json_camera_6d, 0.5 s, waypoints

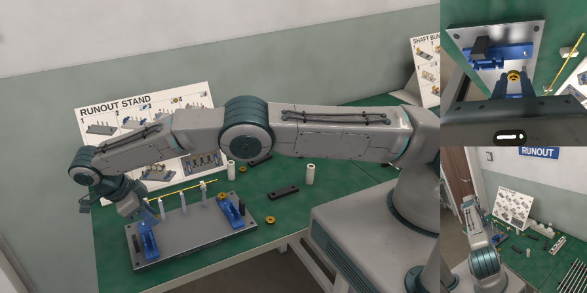R -175 181 832, 48 63 62, -38 -49 79, 24. Base. Camera 668, -6 -83 -55
{"arm": {"position": [-0.175, 0.181, 0.832], "rotation": [-0.792, 0.610, -0.008, -0.382, -0.486, 0.786], "gripper": 0.024}, "base": [0.000, 0.000, 0.000]}

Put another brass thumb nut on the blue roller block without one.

{"arm": {"position": [-0.140, 0.199, 0.801], "rotation": [-0.871, 0.484, -0.086, -0.360, -0.508, 0.782], "gripper": 0.000}, "base": [0.000, 0.000, 0.000]}
